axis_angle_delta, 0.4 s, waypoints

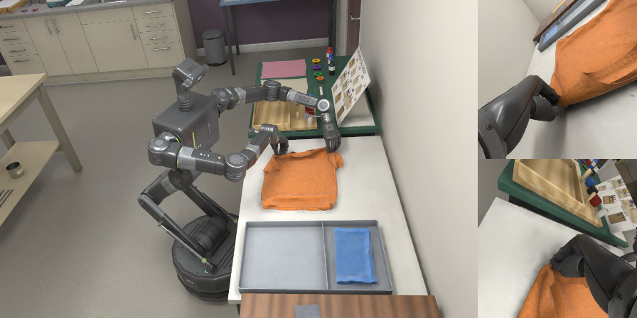R 309 290 28, 1 -6 -100, -8 100 -6, 0, tips 14 43 125, 22 51 126, 2 52 126, -13 47 122, -28 49 109. L 543 408 31, 11 -14 -98, -60 78 -18, 0, tips 15 -39 125, 22 -51 126, 5 -49 126, -13 -47 121, -27 -49 110. Base. Camera 1165 -1134 1305, -49 62 -61, 84 53 -13

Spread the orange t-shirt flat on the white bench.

right position: 0.0 0.0 0.0; rotation: 0.92 0.01 -0.39 0.1; thumb: 0.6 3.6 -2.0; index: -0.4 -2.2 -1.1; middle: 0.3 -1.2 -0.7; little: 0.0 0.1 0.1
left position: 0.1 0.0 0.1; rotation: 0.61 0.77 -0.19 0.1; thumb: 0.4 -3.6 -1.9; index: -0.3 2.0 -1.0; middle: 0.0 1.2 -0.7; ring: 0.0 0.0 0.0; little: 0.0 -0.1 0.0
base: 0.0 0.0 0.0
